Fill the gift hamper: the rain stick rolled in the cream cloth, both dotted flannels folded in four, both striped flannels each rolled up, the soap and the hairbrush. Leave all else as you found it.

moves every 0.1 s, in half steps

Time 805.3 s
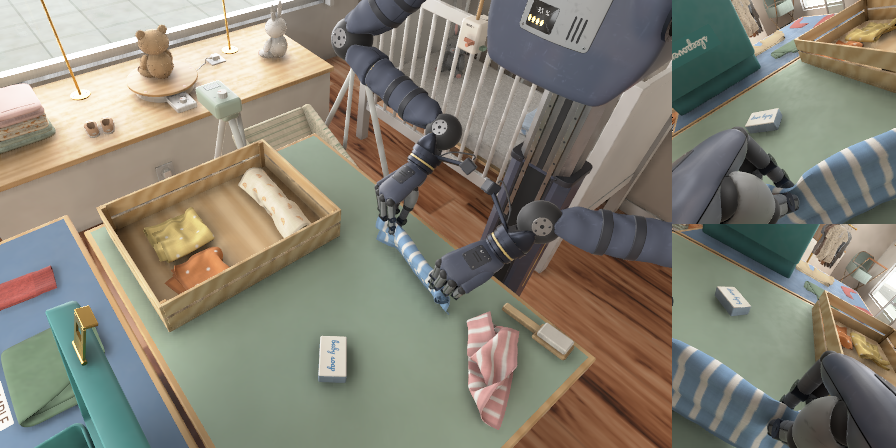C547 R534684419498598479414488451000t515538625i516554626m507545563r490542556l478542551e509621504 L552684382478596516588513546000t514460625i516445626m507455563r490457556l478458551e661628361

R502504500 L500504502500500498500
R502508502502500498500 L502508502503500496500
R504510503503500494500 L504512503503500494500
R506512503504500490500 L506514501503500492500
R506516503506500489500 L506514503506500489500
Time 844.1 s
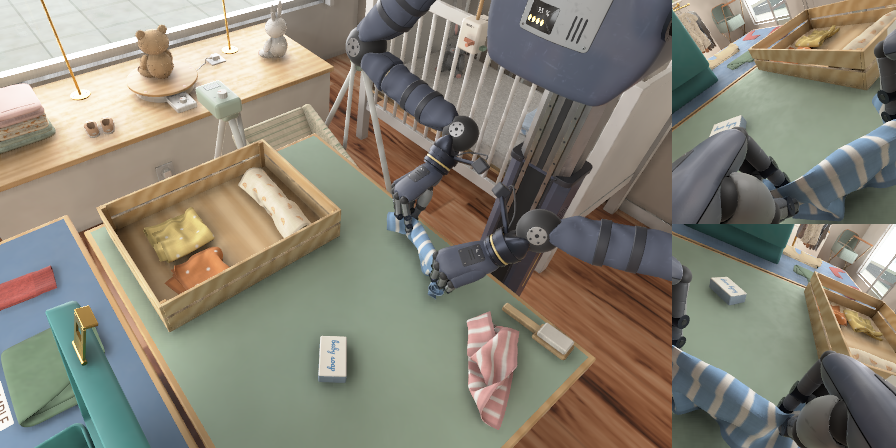C547 R543686422501597475408491462000t504543624i517551625m506545563r490543556l478541551e518626507 L554686389485597521597509524000t513463625i516449626m506455563r490457556l478458551e654622348

R485478491497492504500e478486498 L503478494497478506500e521508520
R483478491495490505500 L503478492499478504500e519508521
R483480491495490505500 L504480490499476504500e522512528
R481480491497490504500 L505480493497474506500e521514532
R484480489497490504500 L505482493497474506500e519512532
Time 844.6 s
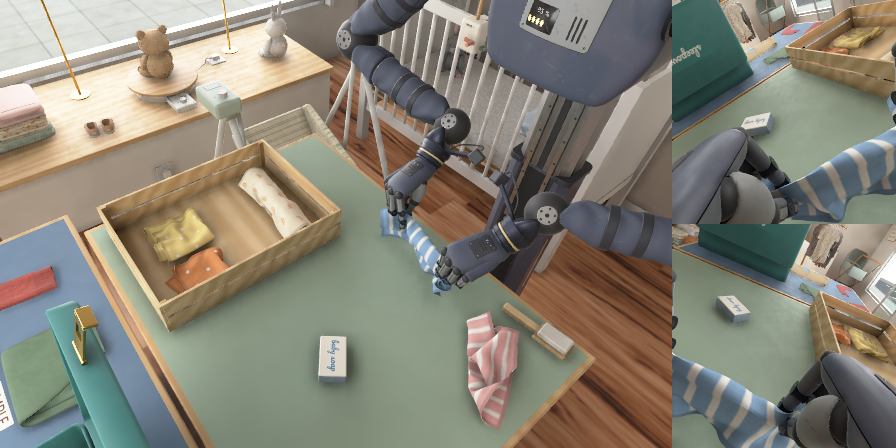C547 R538681419499596472412486454000t504543624i517551625m506545563r490543556l478541551e512623507 L555681387477596516589514544000t513463625i517449626m506455563r490457556l478458551e660625355

R483482491497490504500 L503482492497476506500e515512531
R485486493497492504500 L503486492497482504500e510510526
R489490494499494504500 L501490494498488502500
R494496497 L501496496500492500500
hold
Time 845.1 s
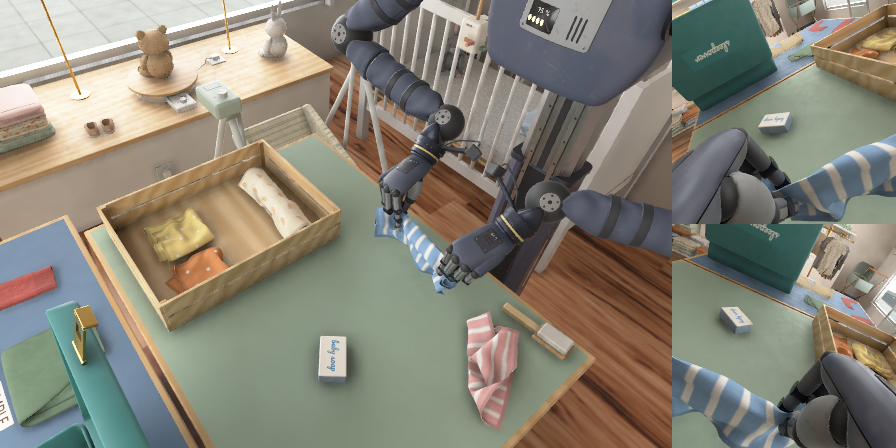C547 R536678417498596471415483450000t504543624i517551625m506545563r490543556l478541551e509620507 L555678386473596512582516556000t513463625i517449626m506455563r490457556l478458551e662627361

hold
hold
hold
hold
R494504501498498500500 L497504495498504502500
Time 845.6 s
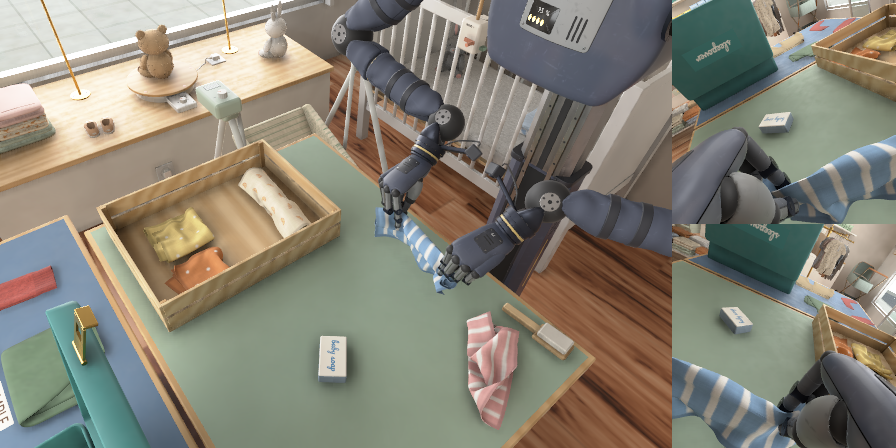C547 R536678417498595470415483450000t504543624i517551625m506545563r490543556l478541551e509620507 L555678386473596512582516556000t513463625i517449626m506455563r490457556l478458551e662628361

R490508496 L493510495
R489514494498496502500 L489514492500506502500
R489518494498494502500 L487516492500506502500
R491520494497494504500 L489520492497506504500
R494520497497496506500 L494522497497504506500
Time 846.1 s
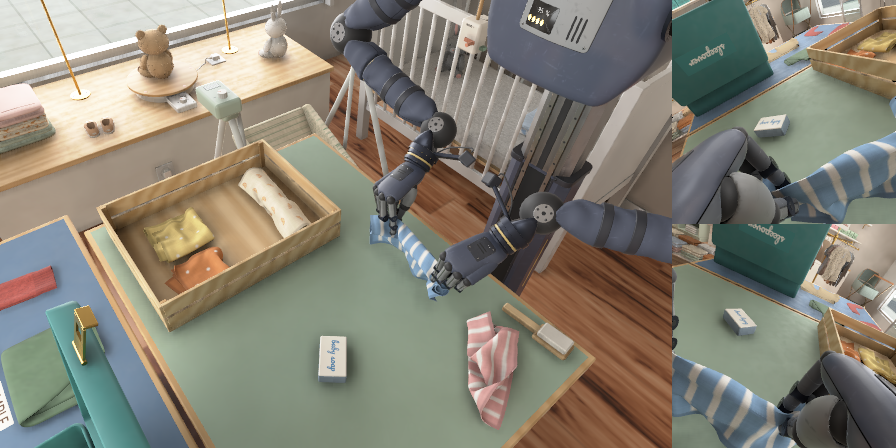C547 R533682415498595468418480447000t504543624i517550625m506545563r490543556l478541551e509619507 L552682384471595511583520552000t513463625i517449626m506455563r490457556l478458551e661628361

R502522502495500505500 L502522500497502508500
R507520505495500507500 L509520506494502509500
R513520510494500509500 L513520508494502509500
R514520510494500509500 L516518511494500509500
R516518511494500509500 L517518509494500509500
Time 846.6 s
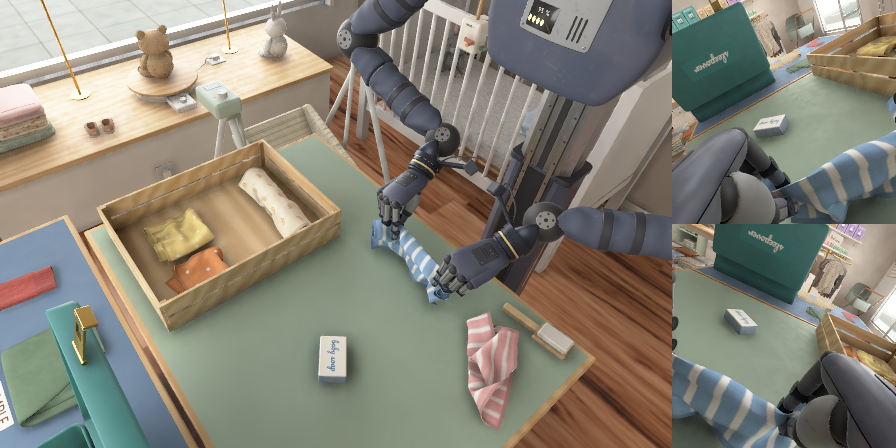C547 R535687417491593463420472448000t504543624i517550625m506545563r490543556l478541551e513622507 L554687386463593507582529550000t513463625i517449626m506455563r490457556l478458551e665629366

R518516513494500511500 L517516509494500509500
R518516513494500511500e517512497 L518516511494500509500
R520516513494500509500 L520514511494500511500
R518514513494500509500 L520514511494500511500
R520514513494500509500 L520514511492500511500
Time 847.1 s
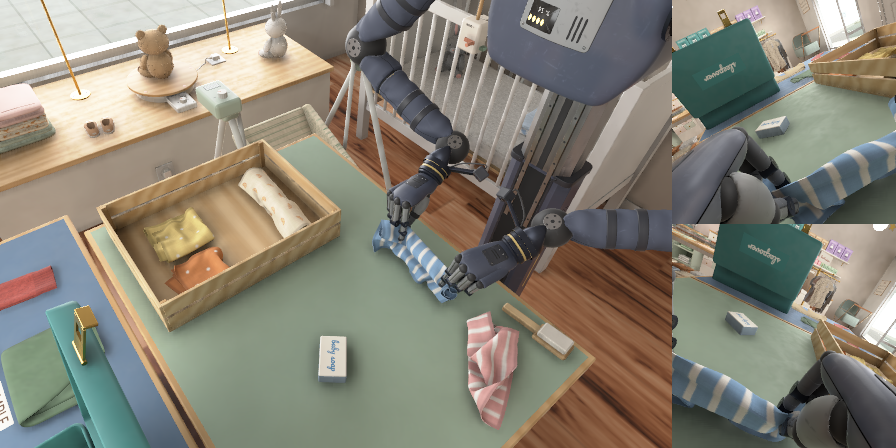C547 R540690419483590459422462449000t504543624i517550625m506545563r490543556l478541551e518626507 L558690388456590503579538549000t513463625i517449626m506455563r490457556l478458551e671629375

R520514513494500511500 L520514511492500509500e518500525
R520514513492500511500 L520514511494500509500
R520514513492500511500 L520514511494500511500
R520514513494500511500 L520514511492500511500
R520514513494500509500 L520514511492500511500
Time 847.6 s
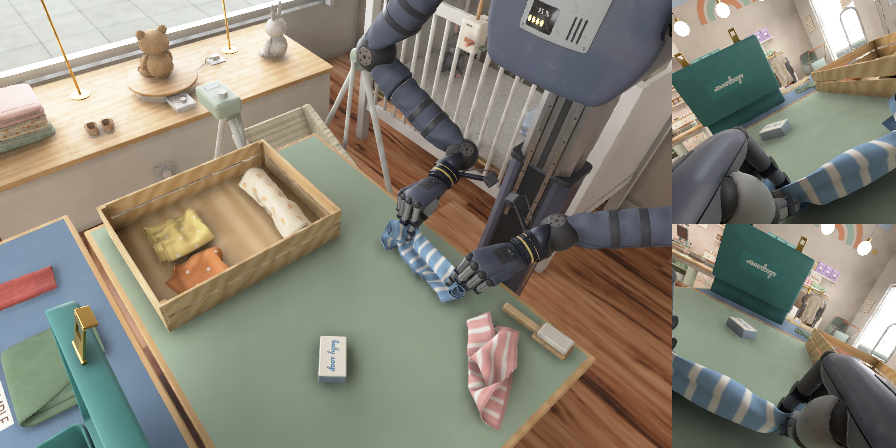C547 R545694422475585453427452452000t504543624i517550625m506545563r490543556l478541551e524630507 L564694391448585497575548546000t513463625i517449626m506455563r490457556l478458551e675629381

R518512511494500509500 L520512511494500511500
R516510511494500509500 L516510511494500509500
R516510511494500509500 L515510509494500509500
R515508509495500507500 L513508508495500507500
R513508508497500506500 L513506506497500506500
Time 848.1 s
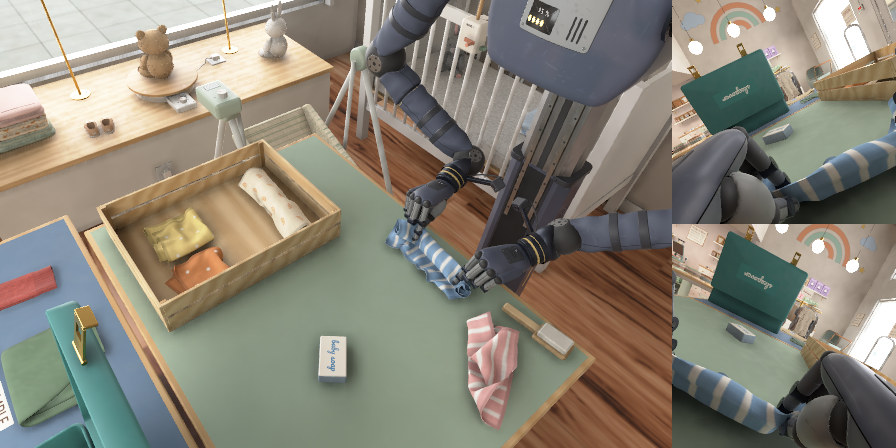C547 R549697425468579449431443455000t504543624i517550625m506545563r490543556l478541551e529632507 L568697394440580492570557543000t513463625i517449626m506455563r490457556l478458551e675629381

R509504506497500506500 L509504506497500504500
R505504505 L506504503497500504500
L502502502
hold
hold
R500498500t512514496i502486494m500500501r500500501l500500501 Lt504483494i503515494m500500501l500500501
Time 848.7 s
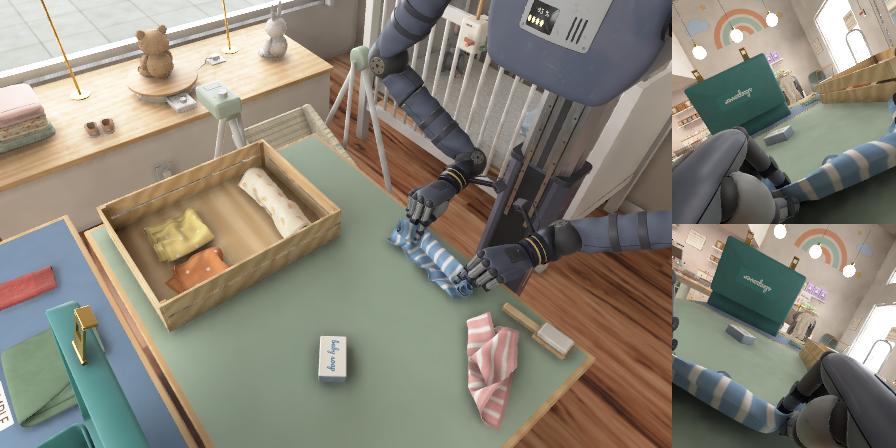C547 R550697426466578448432441456000t504543624i517550625m506545563r490543556l478541551e531633506 L569697395439578492569559542000t513463625i517449626m506455563r490457556l478458551e675629381

R500496500t511502499i500498498m500498503r500499504l501499503 L500498498t503494497i501503498m500501505r500501502l501502502
R498496500t509488501i496514501m500499507r500498508l501498507 L500496498t502506499i497488500m500502508r500502507l500501504
R498496500t507483500i492520501r500499506l500499504 L500496500t500511500i495484500m500500506r500502505l500502505
Rt508482501i495518500m500500506 L500496500t501512500i497484499m500500506r500501503
R500496500t502491500i498509500m500500505r500500502l500500502 L498496500t500507500i499492500m500500504r500500502l500500502
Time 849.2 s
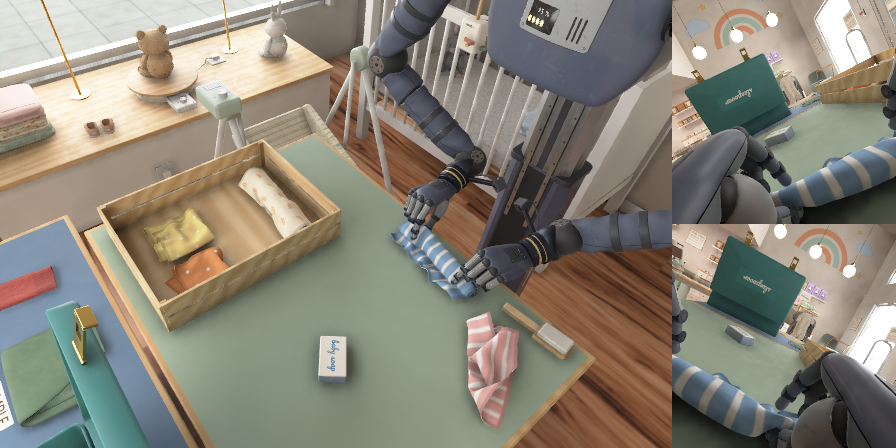C547 R550697426466578448432441456011t515529624i516565626m506543571r490541563l478540556e531633507 L569697395439578491569559542012t515472625i515434626m506456571r490460562l478461556e676629381

R498496500t500497500i498502500r500500502l500500502 L498496500t500502500i500498500m500500502l501500502
R498496498i499499500 L498496500i500501500m500500501r500500502
Rr500499501l500500501 Lr500500502l500500502e503498507
Rt500501500r500499501 Lr500500502l500500502
Ri500499500
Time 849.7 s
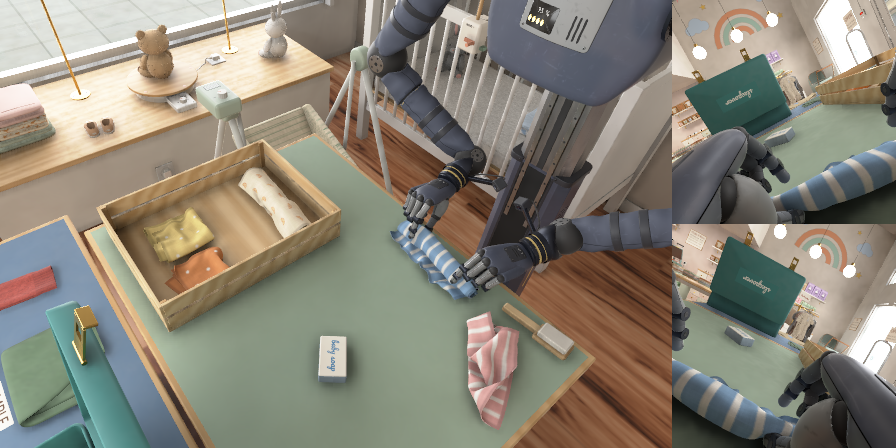C547 R550696426466578448432441456015t515526624i515568626m506543574r490540565l478540559e530633507 L569696394439578492569559542015t515474625i515432625m507457574r490460565l478461559e676628382

hold
Rt500498500i500502500l501499501 Lt500502500i500498500
R504498503t500496500i500503500 L504498501t500503500i500497500
R505496505 L508496503i500497500
R509492510e496498501 L511492506
R510490512 L513490506
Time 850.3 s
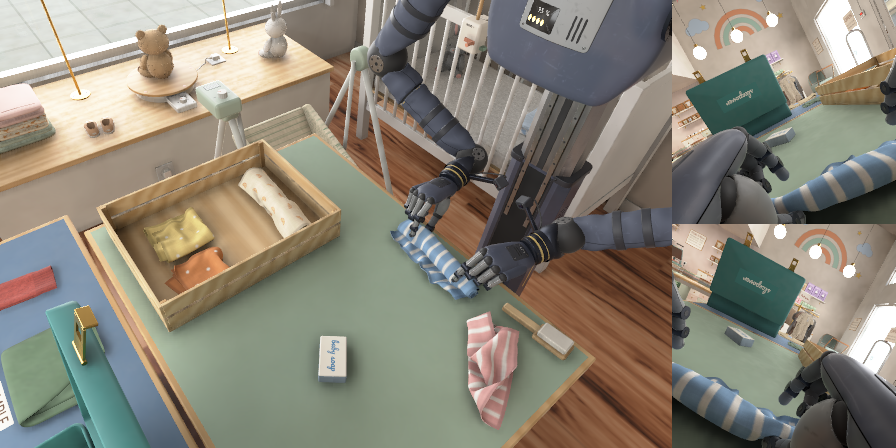C547 R551695427466578448432441456020t515522624i515571626m506543574r490540566l479539560e530633507 L570695395439578492569559542019t515477625i515429625m507457574r490460565l479461560e677628382

R508488511 L515488505
R508486511 L514486502
R504484511 L510484502
R501484508 L504482501
R495482505503502496500 L500484498503498494500
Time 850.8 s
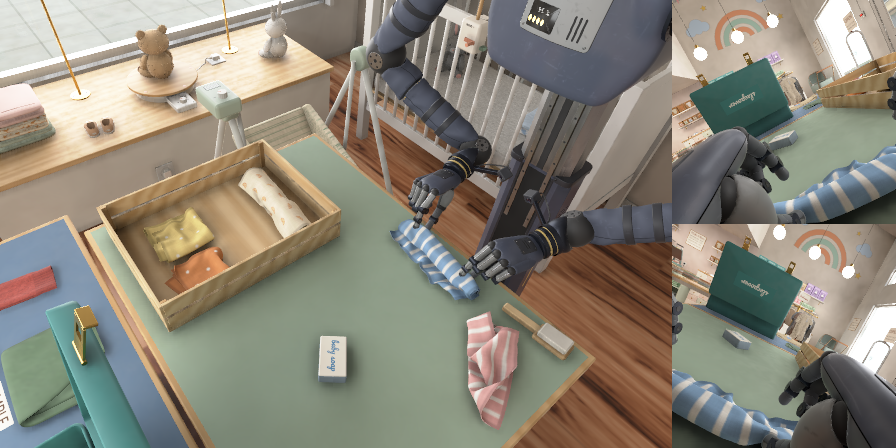C547 R552691429466578448432441456020t515522624i515571626m506543574r490540566l479539560e530631509 L573691396439578491569559542019t515477625i515429625m507457574r490460565l479461560e681625381

R491480503508502491500 L495482495508498489500
R486480500514504486500 L491480492511496484500
R482478497517506481500 L487476490514494478500
R479478494520508477500 L484476489516494474500
R479480492520508475500e469484503 L482478489518494475500
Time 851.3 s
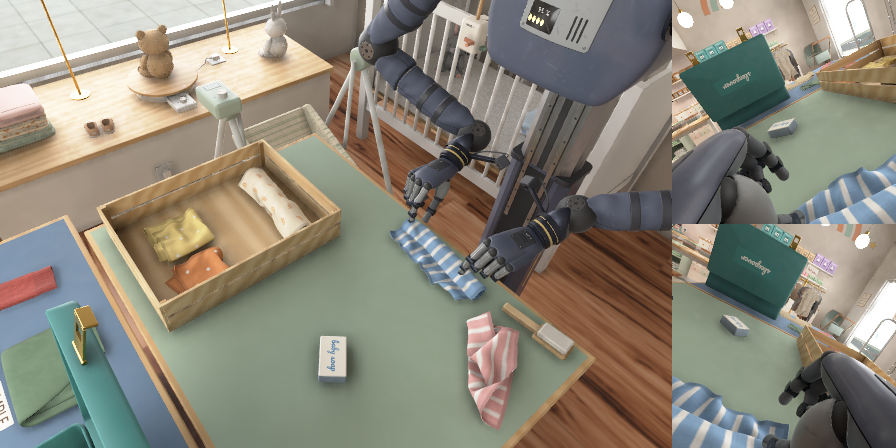C547 R549686430476589460423458453020t515522624i515571626m506543574r490540566l479539560e525628513 L571686394453588498575542551019t515477625i515429625m507457574r490460565l479461560e684624385

R481482493518506479500 L484482489516496478500
R485486493513504484500 L487488492511496482500
R490492496508502491500 L494494497506498489500
hold
hold
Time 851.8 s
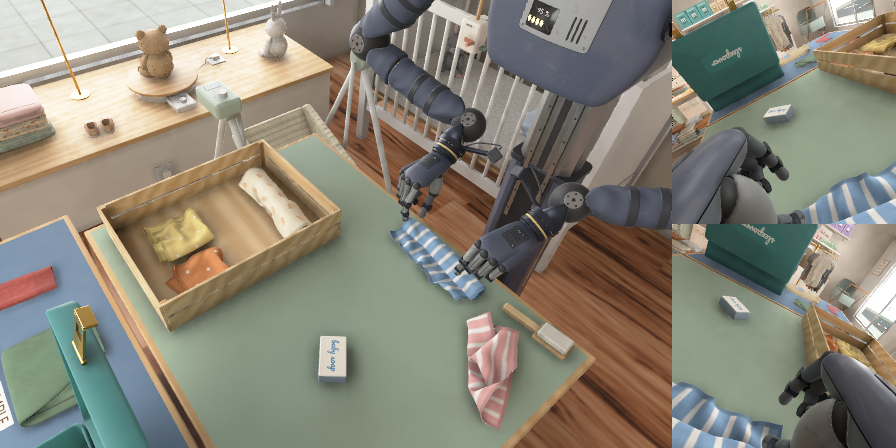C547 R546684429486595471417473452020t515522624i515571626m506543574r490540566l479539560e520625513 L568683392464593505578527556019t515477625i515429625m507457574r490460565l479461560e680625380

hold
R496504497503500496500t500503500i500496500 L496506497503500496500t501496500i500502500
R491510494505498493500i500496499 L490512496505500493500t501495500i500504500
R483516493508496491500t501508499i501492498m500500499r500500499l500500499 L485516493506498489500t500496500i500504500
R477520492510494489500t500501500i500498500m500500501r499500500l500501500 L483520493507496485500i500501500
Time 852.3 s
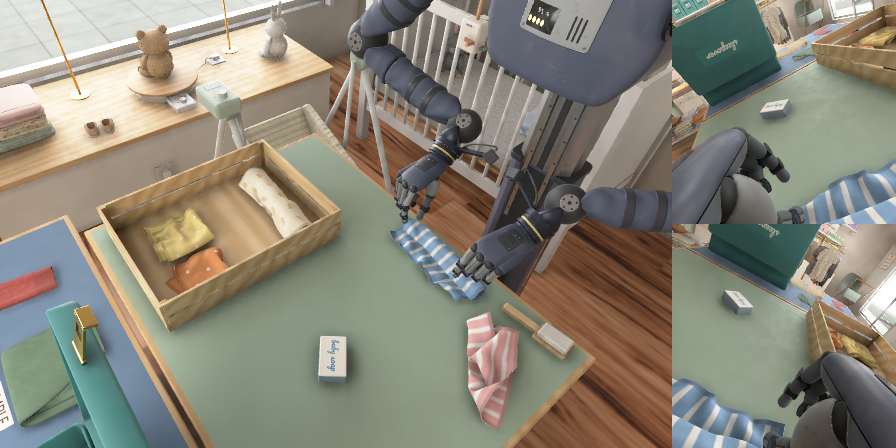C547 R545686428491596474417478450014t515526624i515566625m506543574r490540566l479539559e518624512 L567686392469595508579522557014t515473625i515432625m507457574r490460565l479461560e677627379

R473524491512494486500t500504499i500495499m500500499r500500499l500500499 L479522492509496483500t500494498i500505499m500500499l500500499
R473526491515494484500t499500501i499501501m500500501r500500501l500500501 L477524492509498481500t500499500i500502500m500500501l501500500
R475524490515494484500t500503500i500498500m500501500r500501500l501500500 L479526491509498481500t500496499i500504499m499500500
R477522490512496486500t500500501i500502501m500500501r500500501l500500501 L481522493509498483500t501492498i501508498m500500497r500500497l500500498
R483516493508496489500i500501500 L487518494506498487500t500502500i500499500m500500501r500500501l500501500
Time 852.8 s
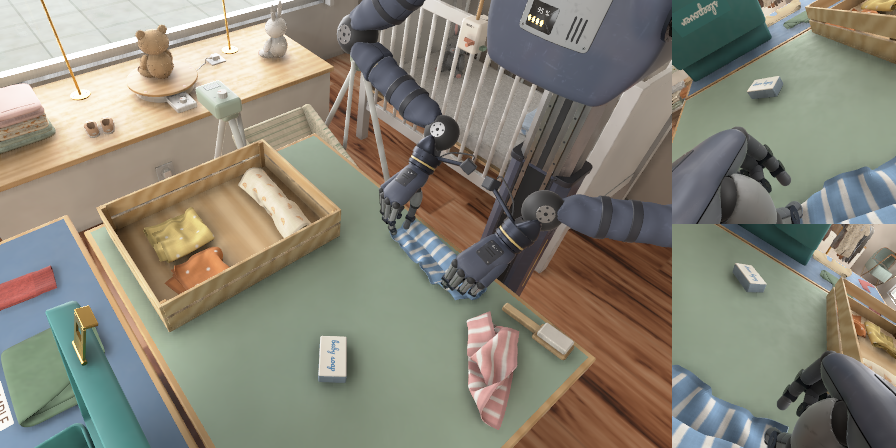C547 R538692426504599485417495444010t515529624i515564625m506544574r490540566l479539559e512621510 L562692390484598515580504560005t515467623i516437624m506457573r491460565l479461559e667632375

R488512496505498493500 L490510496503498492500i499497501m500500501l500500501
R492506499503498496500 L496506499503500496500
hold
L500500500500500500500
hold
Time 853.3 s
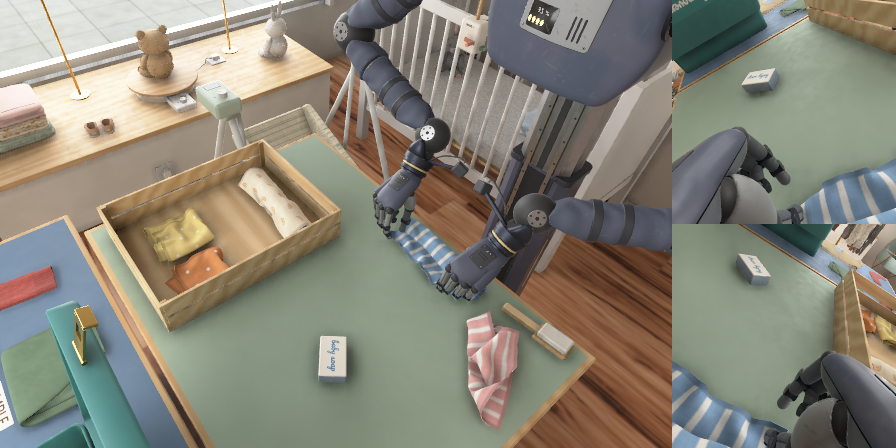C547 R537694426508599488418500442011t515528625i515565625m506543574r490540566l478539560e511620510 L561694390487598517580500561011t515472624i515435625m506457574r491460566l479461560e664633374

R502500500 L500500500
R502504500 L500502500
R502508502 L502508500
R502512502502500500500e499502494 L502512500
R504514501e499502492 L502516500
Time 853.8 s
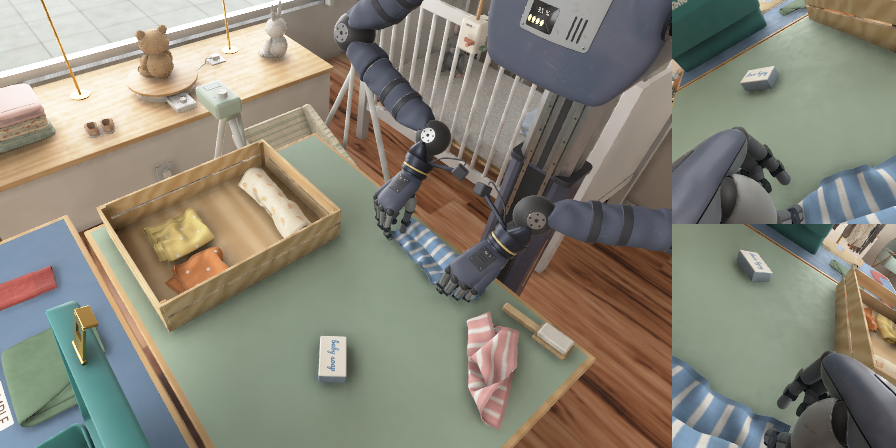C547 R537696426508599488418500442011t515528625i515565625m506543574r490540566l478539560e511620509 L561696390487598517580500561011t515472624i515435625m506457574r491460566l479461560e664633375

R502516500 L502518502
R502518502 L504516503
R504514503 L504514503
R502510502 L502510500
hold
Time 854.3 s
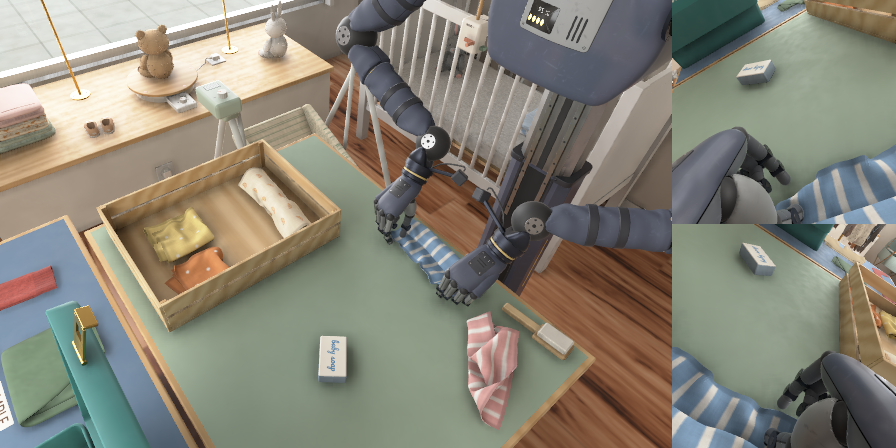C547 R538699426508599489418500442011t515528625i515565625m506543574r490540566l478539560e512621508 L562699390487598517580500561011t515472624i515435625m506457574r491460566l479461560e664633376

hold
hold
R500500498 L500502502
R500504498 L500504502
R500506500 L500506502
R502506500 L500508500
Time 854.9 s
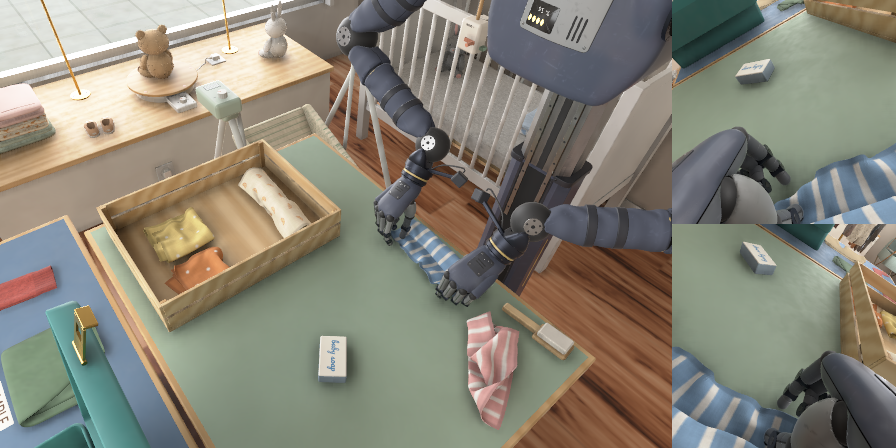C547 R538700426508599489418500442011t515528625i515565625m506543574r490540566l478539560e512622508 L562700391487598517580500561011t515472624i515435625m506457574r491460566l479461560e664633377

R502506500 L500508500
R500508500 L500510500
Rt500498500 L500508500t500501501
R498506500
hold
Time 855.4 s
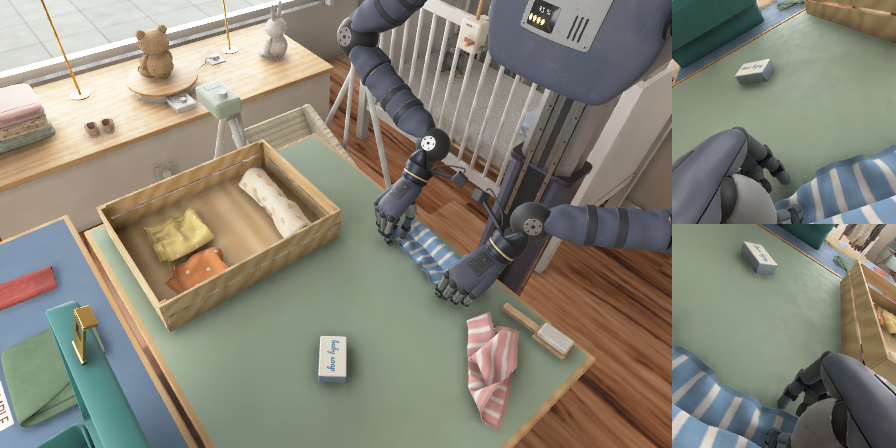C547 R538700426508599489418500442010t515529624i515565625m506543574r490540566l478539560e512622508 L562700391487598517580500561011t514471624i515435625m506457574r491460566l479461560e664633377

hold
L500508500t501501501
Rt501498500
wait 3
Rt500503500i500496500 L502508500t501494500i500504500
L502506500
Ri500496500 Lt501493499i501504500
R500506500t500503500i500495500 Lt500493499i500504500
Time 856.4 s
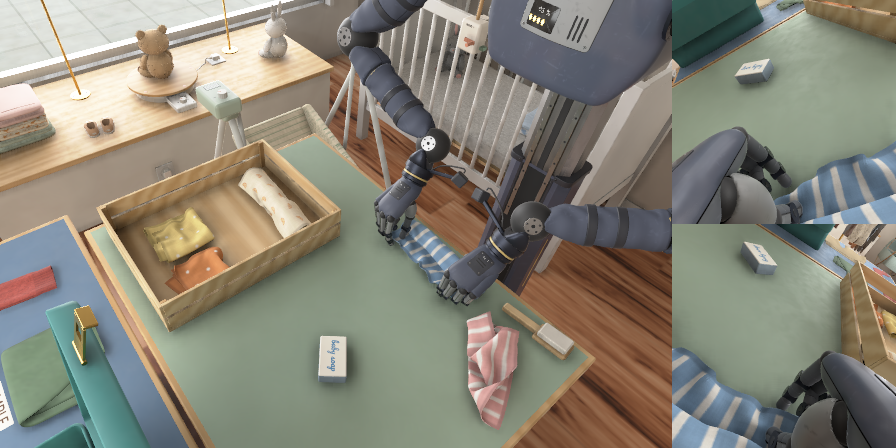C547 R538700426508599488418500442008t515530624i515562625m506543574r490540566l478539560e512622508 L562700391487598517580500560005t515467625i515438625m506457574r491460566l479461560e664633377

Ri500495500 Li501504500
Rt500503501i501494500 Li500504500
Rt500503501i501493500 Lt499497500i500504500
R502508502t500504500i501493499 L500506498t499497500i500504500
Rt500505500i501493499 Lt499496500i500505500
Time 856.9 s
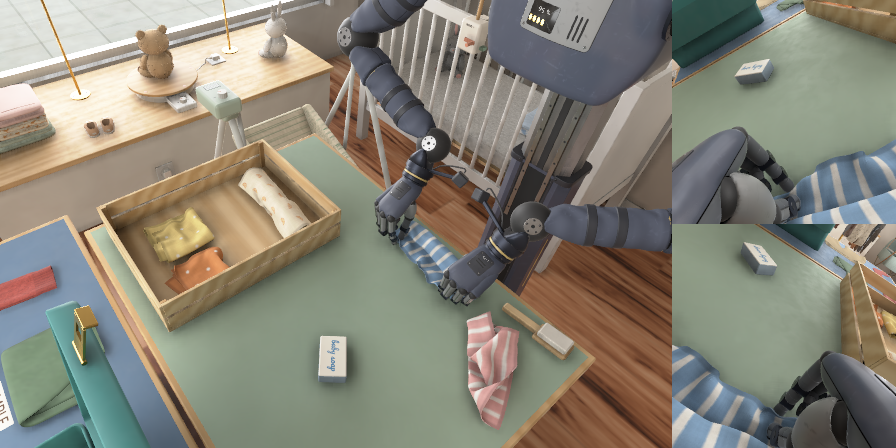C547 R538700426508599488418500442000t515534625i516554626m506543574r490540566l478539560e512622508 L562700391487598517580500561000t516462624i516444626m506457574r491460566l479461560e664633377

Rt501505500i501494499 L498508498t500495500i501505500
Lt499498500i501506499
R498506502t500501499i501494498 Lt499499499i501507498
Rt501507498i501493498m500500499r500500499l501500499 Lt500495499i501505499
Rt501511497i501490497m500500497r500500497l501500497 Lt500490497i501509497m500500499r500500499l500500499
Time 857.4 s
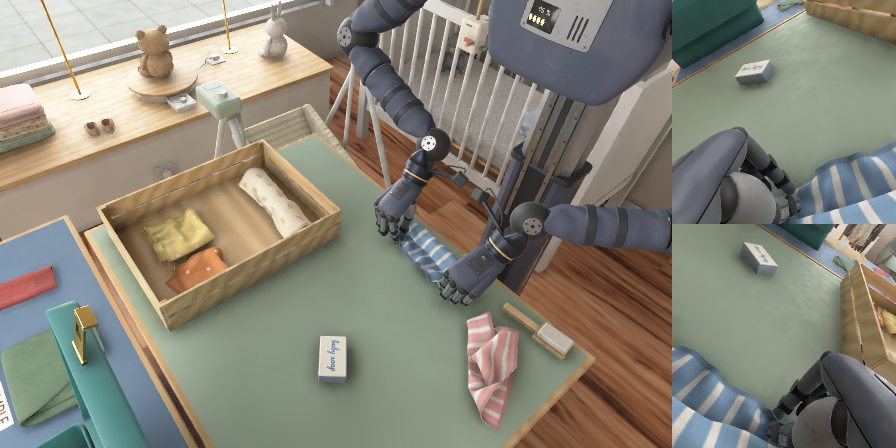C547 R538700426508599488418500442000t515535625i517551626m506543574r490540566l479539560e512622508 L561700391487598517580500561000t515463625i516446626m506457574r491460566l479461560e663633377

Rt501515496i502488496 L502508498t501485496i502513496m500500497r500500497l500500497
R498508502m500500497r500500497l501500497 Lt501485495i502514495
Rm500500497r500500497l501500497 Lt501485495m500500497r499500497l501500497
Rt502515496i502487495m500500497r500500497 L503506496m500500497r499500497l501499497
Rm500500497r500500497l500500498 Lm500500497r500500497
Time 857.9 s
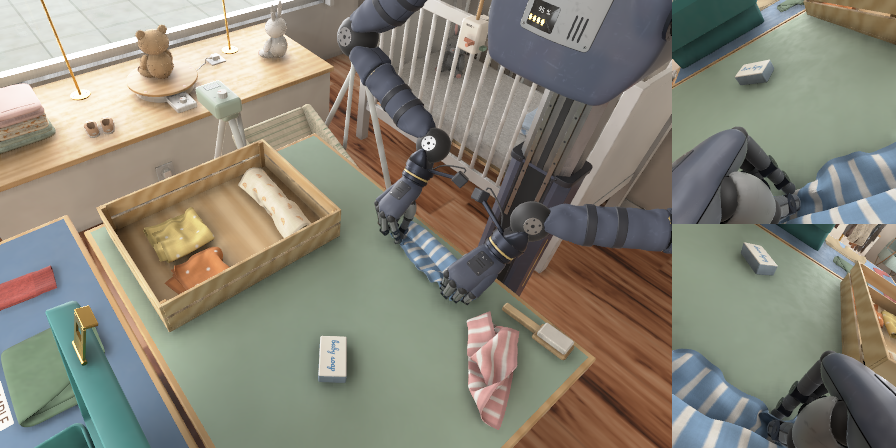C547 R538700426508599488418500442000t515537625i518550625m506543570r490540562l479539555e512622508 L562700391487598517580500561000t515462625i516446626m506457570r490460563l479461557e664633377

Rm500500497r500500497l500500498 L500508498m500500497r500500497l500500498
Rt501516495i500487494m500500497l500500498 L500508498m500500497r500499497l500500498
R498506500m500500497r500501498l500501498 Lm500500497l500500498
Rm500500497 Lt501485495m500500497r500499497l500499498
R498508502m500501498 Lm500499498l500499498
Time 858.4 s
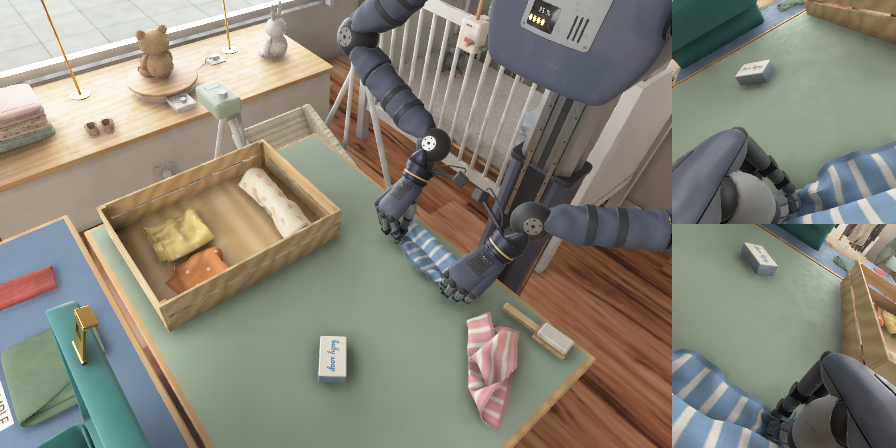C547 R538700426508599488418500442000t514537625i518549625m506543564r491540558l479540552e512622508 L562700391487598517580500561000t515462625i516447626m506457565r490459558l479460553e664633377

Rr499501499l500501499 L502506498m500499498r500499498
Rm500501499 Ll500499499
R498508502m500501499r500501499l500501499 Lm500499499r499499499
Rr500501499 Lr499499499
Rr500502499 L500508498
Lr500499500
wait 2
R498506502t502519493i501484493 L500504498t501482493i503517493
R498502502t502520493i502484493 L500502498t501481493i503518493
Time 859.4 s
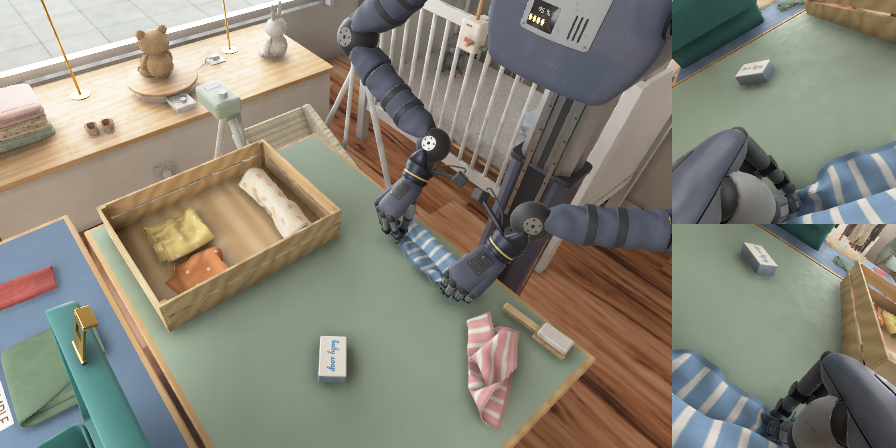C547 R538700426508599488418500442000t515537625i519549625m506545563r490543556l478541551e512622508 L562700391487598517580500561000t515461625i516447626m506455563r490457556l478458551e664633377

R498496502 L501496496
R496490501i502483492 L502488498498500498500t501481493
R498482500 L500482498
R498476500 L500478500
R496472499 L500474498
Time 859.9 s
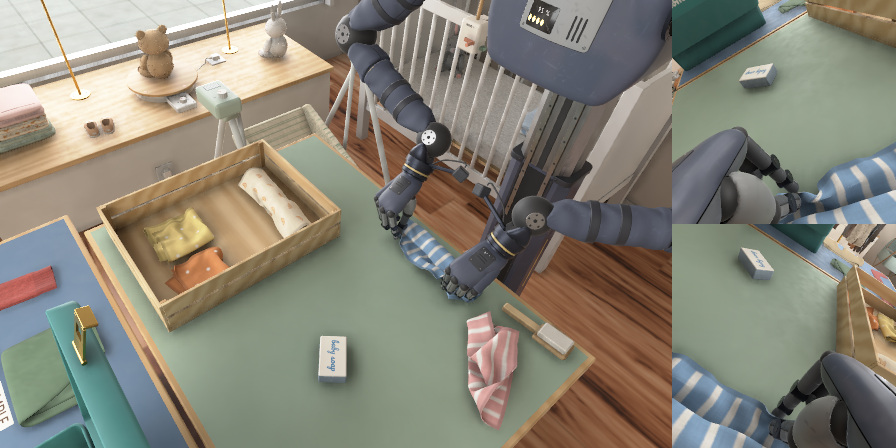C547 R538696426508599489418500442000t514538625i517550625m506545563r490543556l478541551e512621509 L562696390488598516580500561000t516461625i521447626m506455563r490457556l478458551e664633376

R496470497 L498472498
R495468495499500504500 L495468493498502502500
R491464492497500506500 L491464490497502506500
R487460490497498508500e486492498 L490460488495502507500
R484458489496498510500e485490495 L486456486494502509500
